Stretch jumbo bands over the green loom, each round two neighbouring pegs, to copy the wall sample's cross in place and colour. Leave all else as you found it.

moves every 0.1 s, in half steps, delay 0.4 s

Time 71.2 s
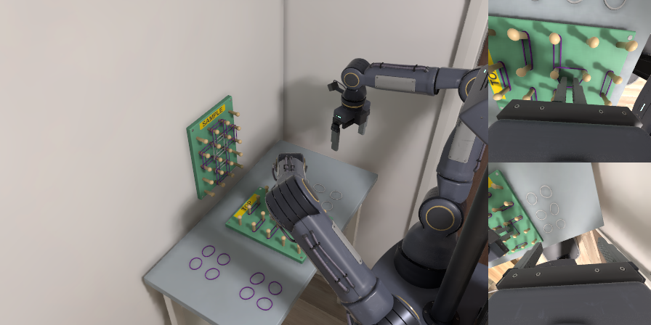C540 R568717526500600500578500562110e635648485 L520762485500600501583500444011e516669414

L518494523
L516478519
L511450513
L507444505
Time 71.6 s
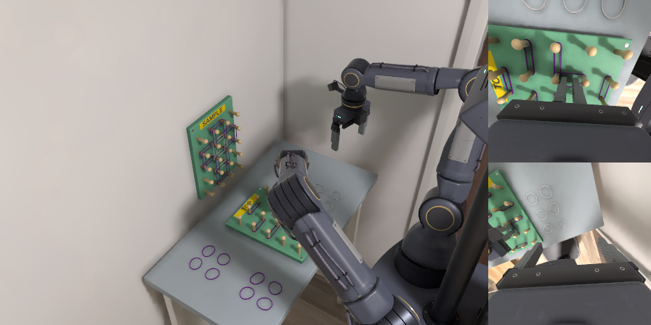C540 R568717526500600500578500562110e635648485 L522761488500600500583500444011e517669416

L503470500
hold
hold
hold
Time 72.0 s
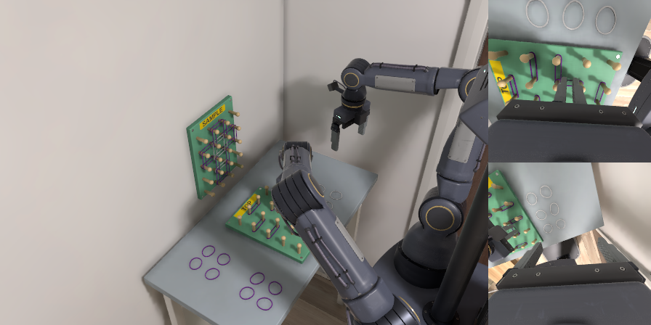C540 R568717526500600500578500562110e635648485 L525756492500600500583500444011e520669419

L492490484500500500490
L483484466
L467486440
L453494418
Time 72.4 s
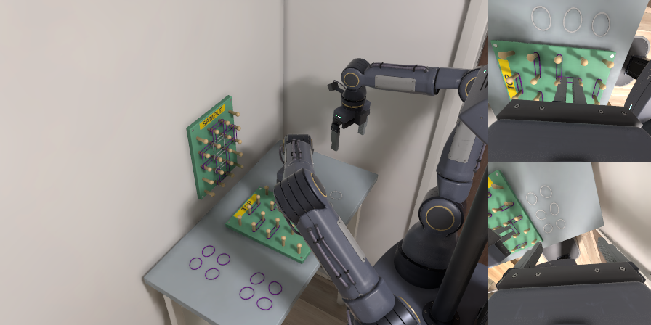C540 R568717526500600500578500562110e635648485 L526752492500600500583500444011e520668418

L447498406
L448498404
L448498404
L445502402
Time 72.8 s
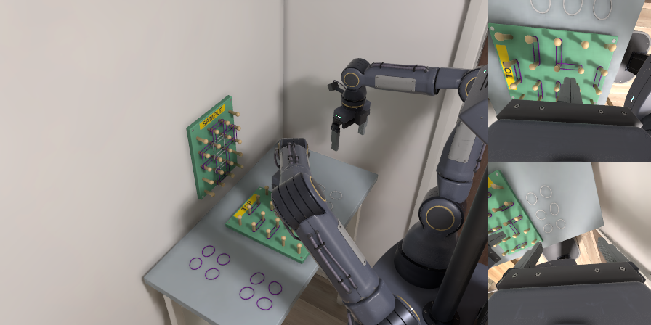C540 R568717526500600500578500562110e635648485 L519750481500600500583500444000e518664407

L446506403
L449514407
L451530414
L457546425
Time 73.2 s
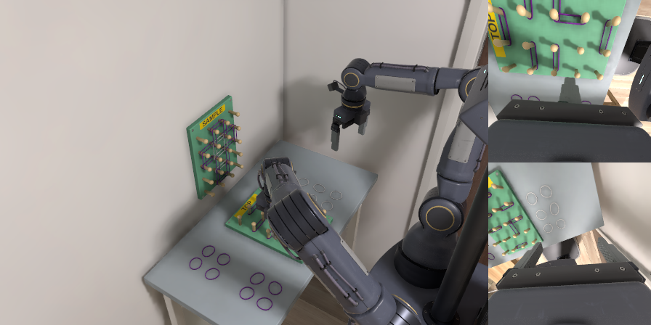C540 R568717526500600500578500562110e635648485 L509750463500600500583500444000e516660394

L473550449
L489542477
L499524492
hold
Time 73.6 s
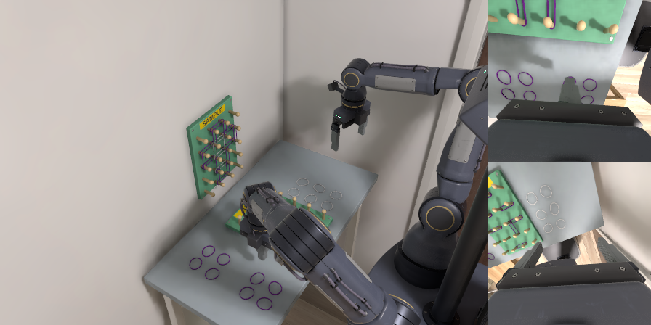C540 R568717526500600500578500562110e635648485 L497755443500600500583500444000e517657379

hold
hold
L498512499e488508499
L498524496
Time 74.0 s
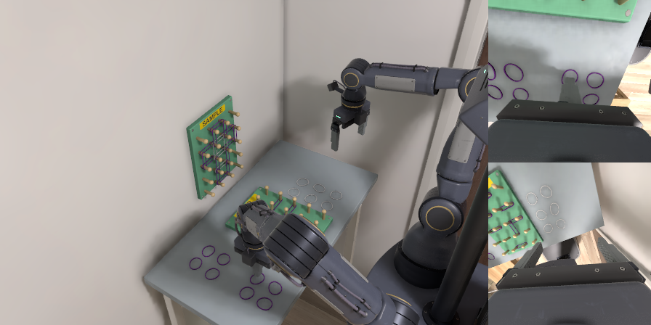C540 R568717526500600500578500562110e635648485 L495763438500600500583500444000e515659377

L498524496
L501516498
L501512498
L501508498500500500532
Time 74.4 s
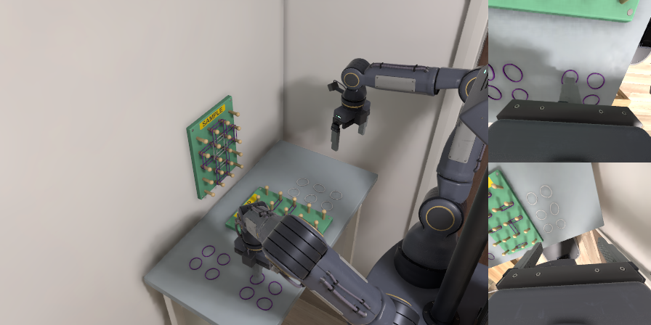C540 R568717526500600500578500562110e635648485 L495764438500600500583500444000e514659377

hold
hold
hold
hold
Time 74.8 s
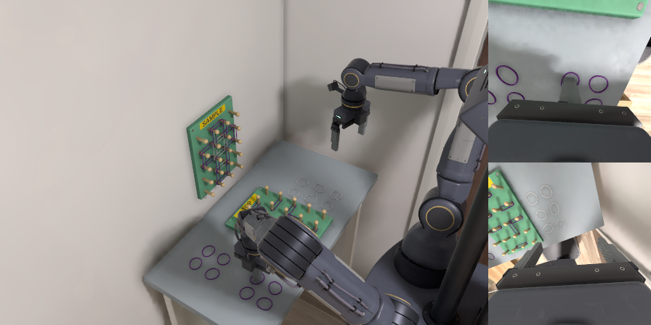C540 R568717526500600500578500562110e635648485 L494768438500600500583500444000e512661379

hold
L500500500
L500486500
L502464501
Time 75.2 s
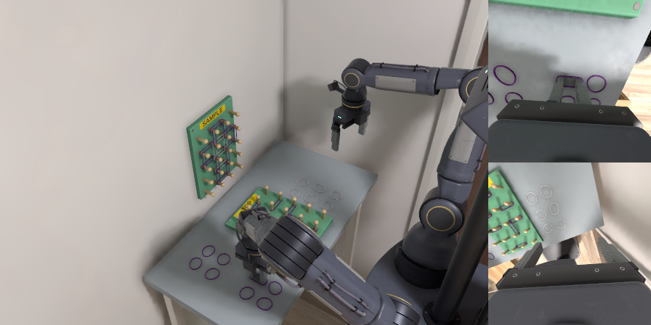C540 R568717525500600500578500562110e635648485 L495768438500600500583500444030e512661379

L506436512
L513418526500500500540
L523430553500500500540
L530450578500500500540
